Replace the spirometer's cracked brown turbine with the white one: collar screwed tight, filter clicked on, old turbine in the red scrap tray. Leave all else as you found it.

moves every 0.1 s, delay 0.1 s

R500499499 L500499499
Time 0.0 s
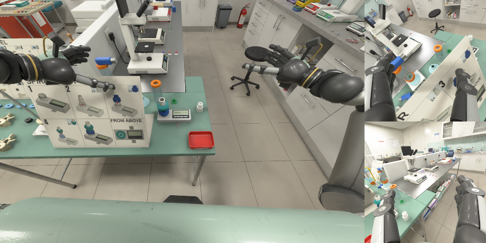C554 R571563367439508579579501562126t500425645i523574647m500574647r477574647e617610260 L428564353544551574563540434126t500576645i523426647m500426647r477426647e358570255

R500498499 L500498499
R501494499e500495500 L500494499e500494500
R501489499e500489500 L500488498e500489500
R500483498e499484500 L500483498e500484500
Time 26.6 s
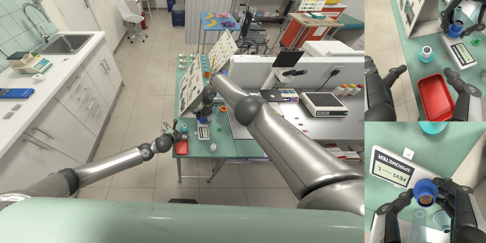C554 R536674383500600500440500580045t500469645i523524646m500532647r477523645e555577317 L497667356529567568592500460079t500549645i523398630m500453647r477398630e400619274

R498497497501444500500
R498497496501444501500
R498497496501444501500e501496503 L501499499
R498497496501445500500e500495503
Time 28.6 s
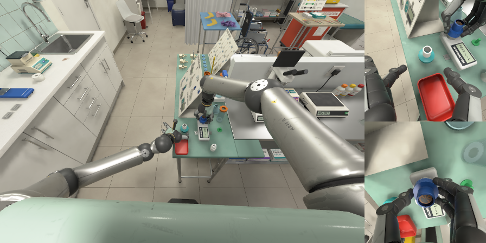C554 R536673383501600500598499481045t500469645i523524646m500532647r477522645e559565320 L497667355529567568592500460079t500549645i523398630m500453647r477398630e400619273

hold
Rt500517496i500495499m500487498r500496499
R502498496500501500500t500506499i500498500m500496500r500499500
R503498497500503500500t500499500i500501500m500501500r500501500
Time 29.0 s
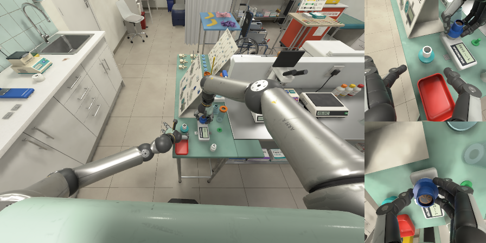C554 R536674383500600500598500482045t500469645i523524646m500532647r477522645e560565319 L497667355529567568592500460079t500549645i523398630m500453647r477398630e400619273

hold
Ri500501500m500501500r500501500
Rt500500499i500502500m500501500r500502500
R502499497500503500500t500499500i500504500m500503500r500504500
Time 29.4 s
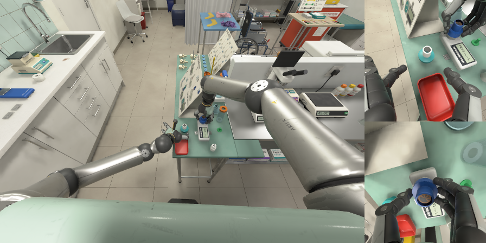C554 R537674383500600500598500480049t500466645i523525646m500533647r477523646e560565320 L497667355529567568592500460079t500549645i523398630m500453647r477398630e401619273

R501499498500517500500t500495500i500509501m500507500r500510501
R501498498500532500500t500491500i500513501m500510500r500514501
R501499497499544500500t500487500i500514501m500511500r500515501
R501499498499551500500t500492500i500510500m500506500r500511500
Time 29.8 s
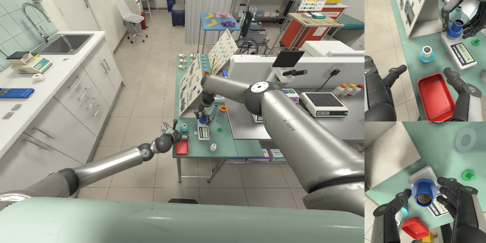C554 R537673383500600500586500449062t500460645i523535647m500540647r477534647e560567320 L497667355529567568592500460079t500549645i523398630m500453647r477398630e401619273

R500499497500553500500t500497500
R500499497500554500500m500499500
R501499497499555500500
R500499497499555500500
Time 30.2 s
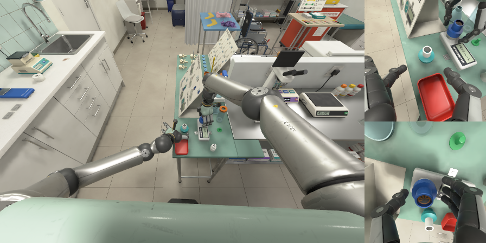C554 R536674383500600500523500403072t500455645i523543647m500544647r477542646e559571319 L497667355529567568592500460079t500549645i523398630m500453647r477398630e401619273

R500499497499555500500
R501499497500554500500
R500498497500555500500
R501498497499555500500
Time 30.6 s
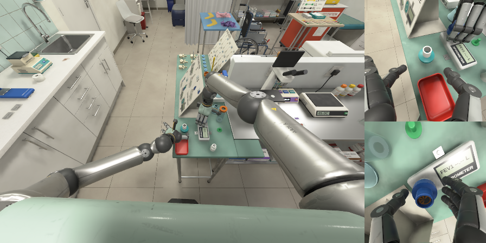C554 R536674383500600500453499412071t500455645i523543647m500543647r477543646e557574318 L497667355529567568592500460079t500549645i523398630m500453647r477398630e401619273

R501499496499554500500
R500498497500554500500
R501498497500555500500
R501499497499554500500
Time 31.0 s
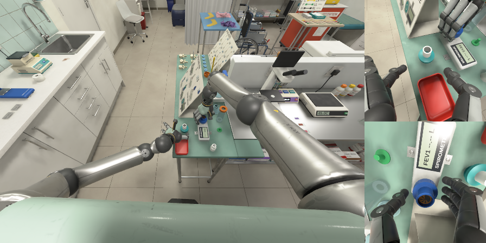C554 R536673383500600500401500485071t500455645i523543647m500543647r477543646e556576317 L497667355530567568592500460079t500549645i523398630m500453647r477398630e401619273

R501499497499553500500
R499497497500554500500
R501498497500555500500
R502498497500555500500
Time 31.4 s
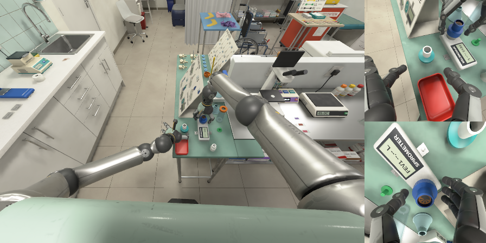C554 R536673383500600500421500561071t500455645i523543647m500543647r477543646e556577317 L497667355530567568592500460079t500549645i523398630m500453647r477398630e401619273

R501499496500555500500
R501498497500554500500
R501498497500548501500
R501499497500540500500
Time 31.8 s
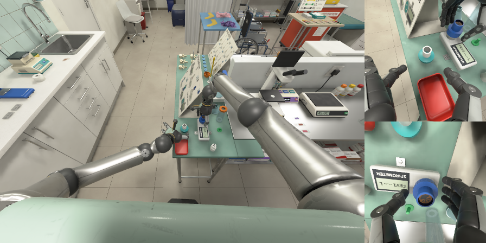C554 R536673383500600500490500599071t500455645i523543647m500543647r477543646e558579316 L497667355529567568592500460079t500549645i523398630m500453647r477398630e400619273

R501499497500523500500
hold
R501499498500501500500
hold
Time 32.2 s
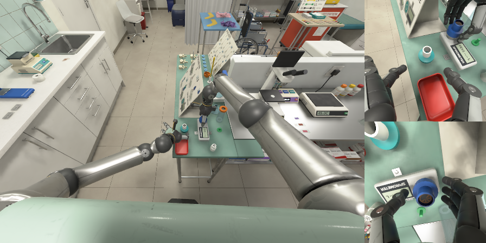C554 R536673383500600500519500598071t500455645i523543647m500543647r477543646e559580316 L497667355529567568592500460079t500549645i523398630m500453647r477398630e401619273

R500498497
hold
hold
hold
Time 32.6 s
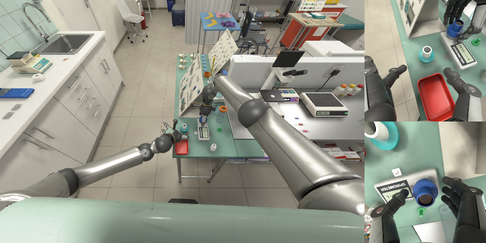C554 R536673383500600500519500598071t500455645i523543647m500543647r477543646e558580316 L497667355529567568592500460079t500549645i523398630m500453647r477398630e401619273

hold
Rt500503500i500497500m500497500r500496500
Rt500507500i500493500m500493500r500493500
Rt500510500i500490500m500490500r500490500
Rt500512500i500489500m500489500r500489500
Rt500512500i500488500m500488500r500488500
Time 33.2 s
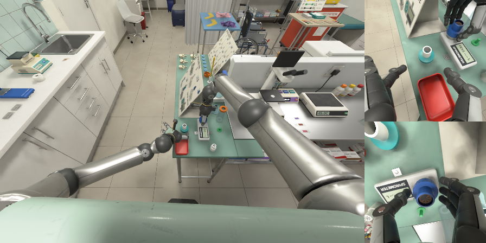C554 R536673383500600500519500598060t500460645i523537647m500538647r477537646e558580316 L497667355529567568592500460079t500549645i523398630m500453647r477398630e401619273

Rt500512500i500489500m500489500r500489500
Rt500502499i500500499m500499499r500500499
Rt500509497i500499499m500495498r500500499
Rt500517494i500496498m500490497r500497498
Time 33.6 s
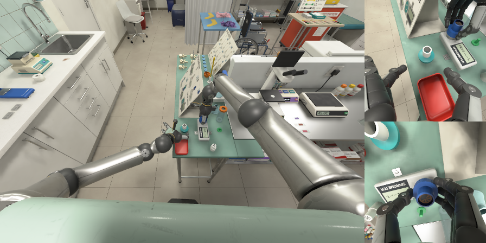C554 R536673383500600500519500598047t500467645i523527646m500532647r477527646e558580316 L497667356529567568592500460079t500549645i523398630m500453647r477398630e401619273

Rt500520494i500493498m500487497r500493498
R501498498500491500500t500521494i500491498m500484497r500491499
R501498499501475500500m500483496r500493499
R500497499501461500500t500521494
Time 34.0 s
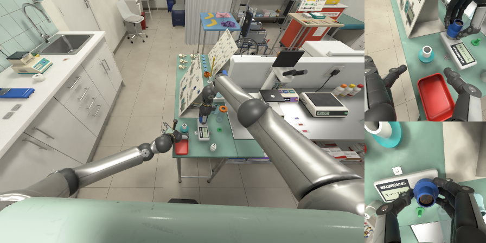C554 R536674383500600500508500600045t500470644i523525645m500532647r477523645e558580316 L497667356529567568592500460079t500549645i523398630m500453647r477398630e401619274

R500498498500451501500
R500498498500446501500
R499498498501445500500
R499498498501444500500
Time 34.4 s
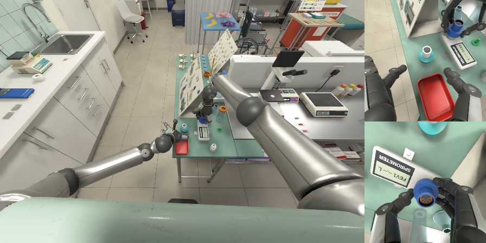C554 R536674383500600500449500586045t500470644i523524645m500532647r477523645e556578317 L497667356529567568592500460079t500549645i523398630m500453647r477398630e400619274

R499498497501445500500
R499498497501444500500
R499498496500444501500
R499498496500444500500
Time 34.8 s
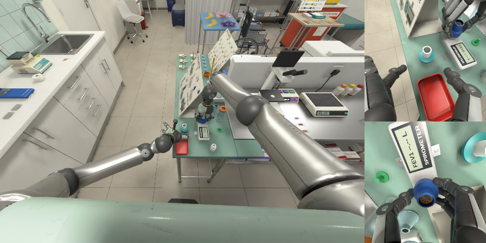C554 R536674383500600500400500509045t500470644i523524645m500532647r477523645e556577317 L497667356529567568592500460079t500549645i523398630m500453647r477398630e400619273

R499498495501445500500
R499498495501444500500
R499498495500445500500
R499498494500446500500e498494502
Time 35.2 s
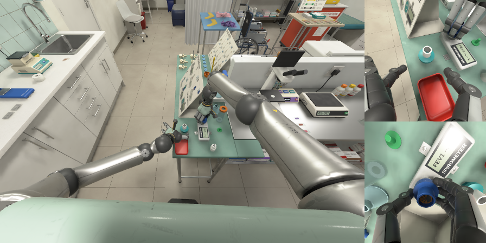C554 R536673383500600500419500441045t500470644i523524645m500532647r477523645e555576317 L497667355529567568592500460079t500549645i523398630m500453647r477398630e400619273

R500498494500446500500e506493501
R500498494500445500500e504493501
R501498494500445500500e501495501
R501498494500445500500
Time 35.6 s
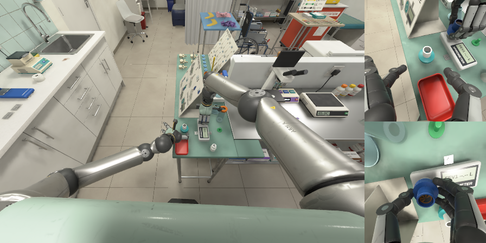C554 R536673383501600500498500400045t500469645i523524645m500532647r477523645e557573318 L497667355529567568592500460079t500549645i523398630m500453647r477398630e400619273

R501498494500444500500
R502498495500445500500
R502498495500445500500
R502498495500449500500
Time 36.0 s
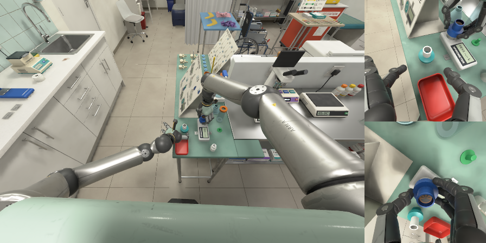C554 R536673383501600500572499431045t500469645i523524645m500531647r477522645e558569319 L497667355529567568592500460079t500549645i523398630m500453647r477398630e401619273

R502498495500454500500
R502498495500468500500
R502499496500485500500
hold
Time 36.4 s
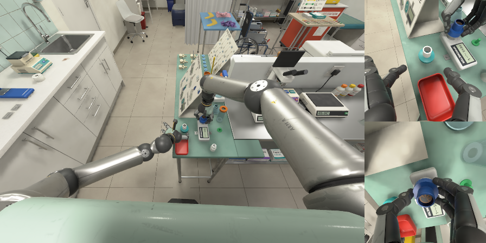C554 R536673383501600500598499482045t500469645i523524645m500531647r477522645e559565319 L497667355529567568592500460079t500549645i523398630m500453647r477398630e401619273

hold
hold
R501498498500500500500
hold
hold
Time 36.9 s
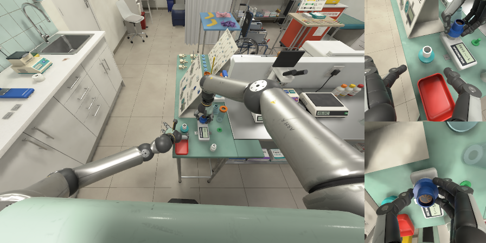C554 R536673383501600500599499484045t500469645i523524645m500532647r477522645e559565320 L497667355529567568592500460079t500549645i523398630m500453647r477398630e401619273

hold
R502498497500501500500t500513497i500496499m500490498r500496499
R503498496500502500500t500502500i500499500m500498500r500499500
R503498496500502500500t500499500i500501500m500501500r500501500
hold
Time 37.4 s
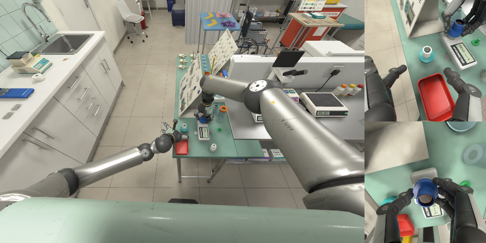C554 R536673383501600500598499483046t500468645i523524646m500532647r477523645e559565320 L497667355529567568592500460079t500549645i523398630m500453647r477398630e401619273

Rt500500499i500502500m500501500r500502500
R501499497500503500500m500502500r500502500
R501499497500517500500t500498500i500505500m500505500r500504500
R501499497500533500500t500494500i500511501m500508500r500512501
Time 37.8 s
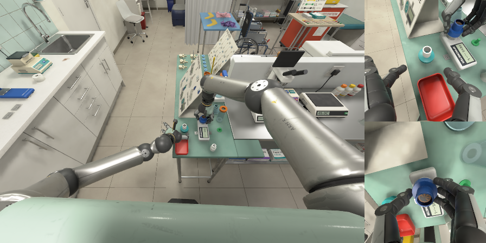C554 R537673383501600500598499480050t500465645i523526646m500533647r477524645e559565320 L497667355530567568592500460079t500549645i523398630m500453647r477398630e401619273

R501499498500544500500t500489500i500514501m500510500r500515501
R501499498500551500500t500486500i500513501m500509500r500514501
R500500498499554500500t500493500m500505500r500509500
R500499498499555500500t500498500m500501500
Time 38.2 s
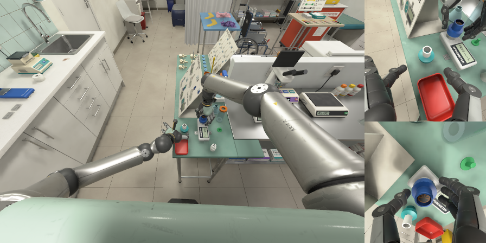C554 R536673383501600500569499428068t500457645i523539647m500543647r477538647e559569319 L497667355529567568592500460079t500549645i523398630m500453647r477398630e400619273

R499499497499555500500m500499500
R501498497500555500500
R500499496500555500500t500501500r500501500
R502499497499554500500
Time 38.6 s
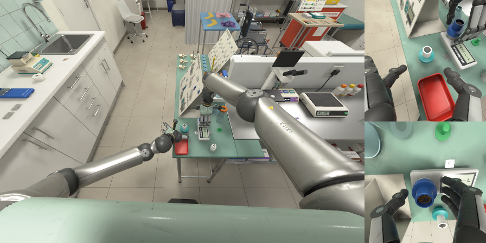C554 R536673383500600499493499400072t500454645i523542647m500544647r477542646e556573318 L497667355529567568592500460079t500549645i523398630m500453647r477398630e401619273

R501499497499554500500
R500498497500554499500
R500498496500554500500
R501498496500555500500
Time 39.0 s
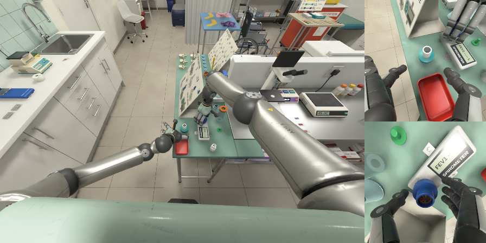C554 R536673383500600499422499437071t500455645i523542647m500544647r477543646e553575317 L497667355529567568592500460079t500549645i523398630m500453647r477398630e401619273

R502498497499555500500
R500499497499554500500
R500498497500554500500
R501498497500554500500
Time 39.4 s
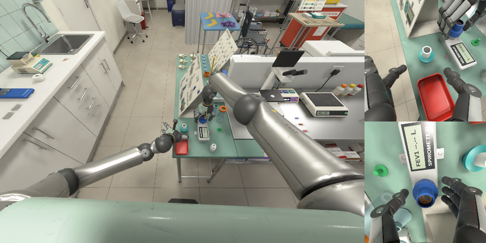C554 R536673383499600499400499504071t500455645i523542647m500544647r477543646e553576317 L497667355529567568592500460079t500549645i523398630m500453647r477398630e400619273

R502498497500555500500
R501499497500555500500
R501499497500554500500
R501498497500553501500
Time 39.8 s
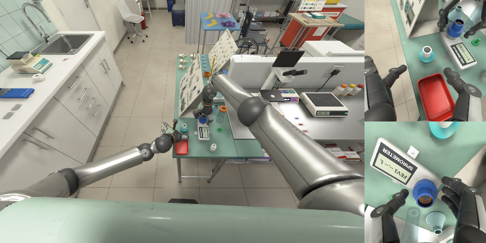C554 R536673383500600500443499582071t500455645i523542647m500544647r477543646e558578316 L497667355529567568592500460079t500549645i523398630m500453647r477398630e400619273

R500498497500549501500
R501499498500540500500
R501499497500523500500
R500499497500508500500
